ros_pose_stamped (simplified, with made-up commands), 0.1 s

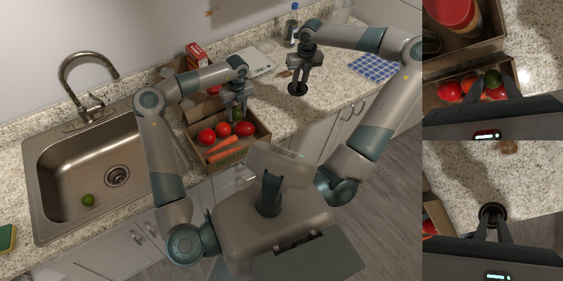R 525 -396 277, 0 0 -100, -26 -97 0, 22. L 539 -120 211, -1 1 -100, -1 -100 -1, 50. Base. Camera -182 187 1113, 57 -14 -81, -35 -93 -8
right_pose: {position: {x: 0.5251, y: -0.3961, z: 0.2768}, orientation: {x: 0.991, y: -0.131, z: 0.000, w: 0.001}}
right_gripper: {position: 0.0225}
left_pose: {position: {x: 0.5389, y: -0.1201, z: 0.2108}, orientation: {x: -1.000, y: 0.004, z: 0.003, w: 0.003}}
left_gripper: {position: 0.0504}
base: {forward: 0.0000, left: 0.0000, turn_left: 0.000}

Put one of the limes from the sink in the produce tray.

right_pose: {position: {x: 0.5247, y: -0.3969, z: 0.2769}, orientation: {x: 0.991, y: -0.131, z: 0.000, w: 0.001}}
right_gripper: {position: 0.0005}
left_pose: {position: {x: 0.5433, y: -0.1213, z: 0.1769}, orientation: {x: -1.000, y: 0.004, z: 0.002, w: 0.002}}
left_gripper: {position: 0.0492}
